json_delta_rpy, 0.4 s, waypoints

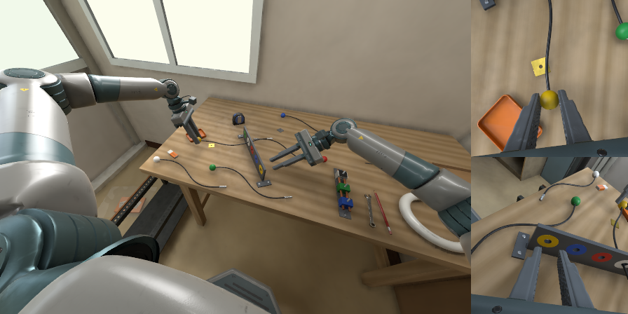R 580 59 74, -32 71 -62, 77 58 26, 26. L 608 451 49, 9 -29 -95, -95 -31 0, 28. Camera 129 34 557, 63 28 -72, 40 -92 0

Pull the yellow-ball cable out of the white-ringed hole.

{"right": {"position": {"x": 0.1, "y": -0.2, "z": -0.2}}, "left": {"position": {"x": -27.9, "y": 107.9, "z": -2.4}, "rotation": {"roll": 5.9, "pitch": 2.2, "yaw": -8.6}, "grip": 0.00}}
